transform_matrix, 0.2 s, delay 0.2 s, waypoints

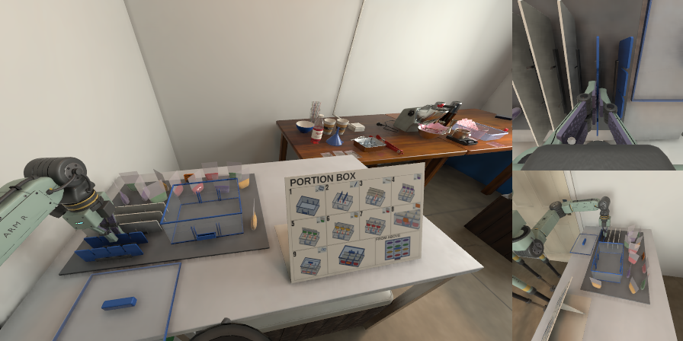R 671 283 66, 0 0 -100, -98 21 0, 2. Base. Camera 238 -29 542, 75 -27 -60, -34 -94 0
matrix: -0.213 -0.977 0.003 0.671 -0.977 0.213 0.003 0.283 -0.004 -0.002 -1.000 0.066; gripper: 0.002
base: 0.000 0.000 0.000

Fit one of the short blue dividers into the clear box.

matrix: -0.360 -0.933 0.000 0.671 -0.933 0.360 0.001 0.281 0.000 0.001 -1.000 0.140; gripper: 0.000
